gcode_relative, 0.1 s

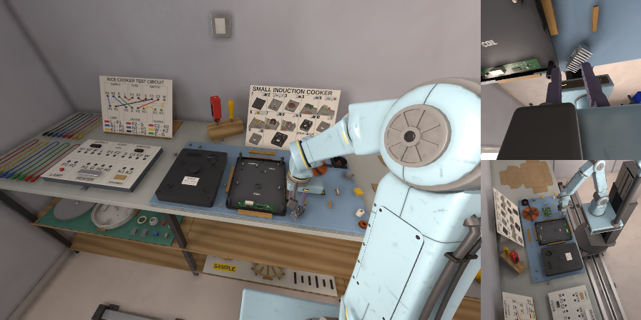R 431 85 84, 1 0 -100, 0 -100 0, 29. Base. Camera 23 198 597, 74 12 -67, 16 -99 0

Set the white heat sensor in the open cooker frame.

G91 G1 X1.5 Y-25.8 Z0.4
